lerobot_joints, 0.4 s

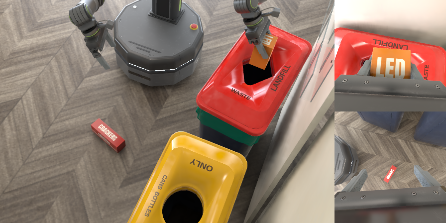R joints 66 -10 59 30 -113 108, 618 72 693, -8 40 -91, 95 30 5, 110. L joints 9 92 107 59 -106 99, 403 631 776, 4 59 -81, 100 -5 1, 64. Torso joints 387. Camera 1461 661 1867, -50 -20 -84, -40 91 2
{"right_j1.pos": 65.9, "right_j2.pos": -10.1, "right_j3.pos": 58.5, "right_j4.pos": 29.8, "right_j5.pos": -112.6, "right_j6.pos": 107.9, "right_grip.pos": 100, "left_j1.pos": 9.4, "left_j2.pos": 92.1, "left_j3.pos": 107.2, "left_j4.pos": 58.5, "left_j5.pos": -105.8, "left_j6.pos": 99.5, "left_grip.pos": 58, "t1.pos": 387.4}

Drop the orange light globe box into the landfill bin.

{"right_j1.pos": 65.9, "right_j2.pos": -10.1, "right_j3.pos": 58.6, "right_j4.pos": 29.8, "right_j5.pos": -112.6, "right_j6.pos": 107.9, "right_grip.pos": 100, "left_j1.pos": 7.0, "left_j2.pos": 90.8, "left_j3.pos": 107.6, "left_j4.pos": 56.4, "left_j5.pos": -105.9, "left_j6.pos": 100.9, "left_grip.pos": 56, "t1.pos": 387.4}
